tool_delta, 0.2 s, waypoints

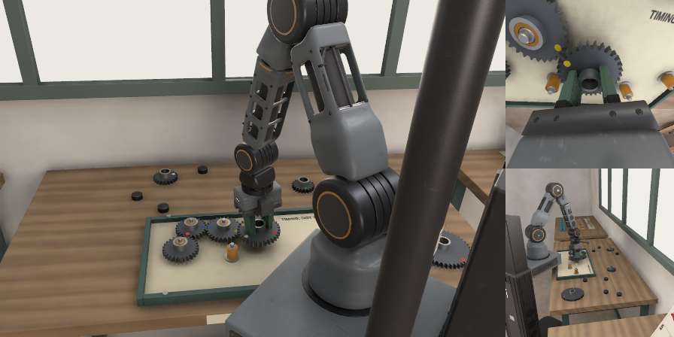R 27 642 837, 5 100 3, 89 -6 45, 32. Base. Camera 710, 1 51 86, 100 -2 0

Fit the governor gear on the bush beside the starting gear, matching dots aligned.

R500501501506500500468 B500500500
